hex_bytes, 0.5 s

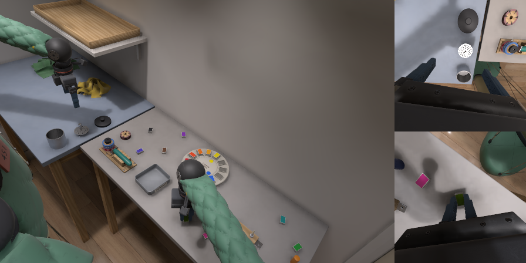R 48 829 468, 1 99 -14, -100 0 -7, 18. L -462 669 894, 0 100 0, 62 0 -79, 110. Camera 853, 7 67 74, 99 -10 0

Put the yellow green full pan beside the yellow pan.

72B73F5D98738024D7FFF800800800800800800000
